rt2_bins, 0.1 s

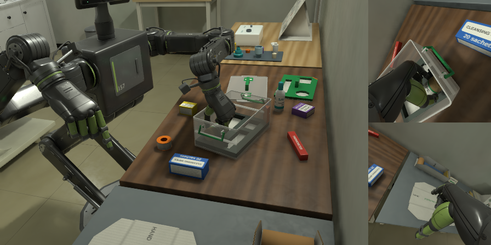R 385 -459 1006, 0 1 -100, 100 0 0, 72, tips 15 -12 123, 16 105 124, 6 44 74, -10 40 67, -21 39 60. L 471 -41 828, -32 14 -94, -94 11 33, 23, tips 15 -20 124, 15 -72 126, 6 -45 63, -10 -43 56, -22 -42 51. Base. Camera 928 -879 1396, -49 72 -49, 84 53 -6

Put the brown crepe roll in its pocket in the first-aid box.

0 128 128 128 128 128 128 64 128 128 128 128 128 128 128 128 128 128 128 128 128 128 128 128 128 129 128 128 128 189 128 130 128 128 126 128 128 128 128 128 128 128 128 128 128 128 128 128
